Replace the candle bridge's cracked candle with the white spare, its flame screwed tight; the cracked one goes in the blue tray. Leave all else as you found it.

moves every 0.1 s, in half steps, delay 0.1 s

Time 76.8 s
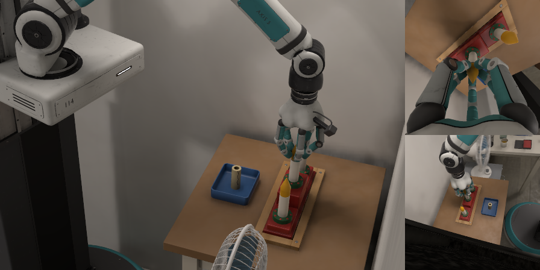C535 R562736578500600500407500536021t500482648i518494648m511516648r489515648l482494647e484608589

R496500500500508500500t500507495i491503494m494491493r508490493l511504494
R496498500500544498500t500509495i488504493m493489493r509489493l512505493
R496498498500582498500
R496498498500598500500m492491494r507489493
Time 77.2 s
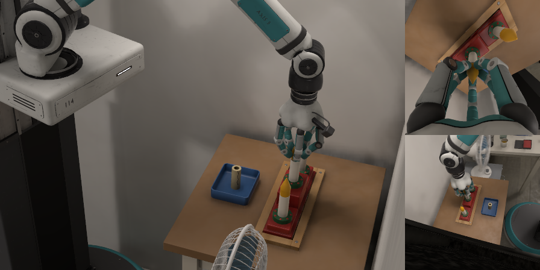C535 R562736578500600500413500549019t500482646i517494646m511514646r490514647l484494647e484608589

R498498498500600500500l511503494
R498498500500600500500
R496498500500602500500
R496498500500602500500
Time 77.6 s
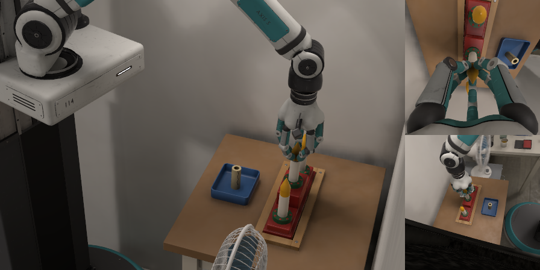C535 R562736577500600500470500596019t500482646i517494646m511514646r490514647l484494646e484608589

R496498500500600500500
R498498500500600500500
R498498500500602500500
R496498500500602500500
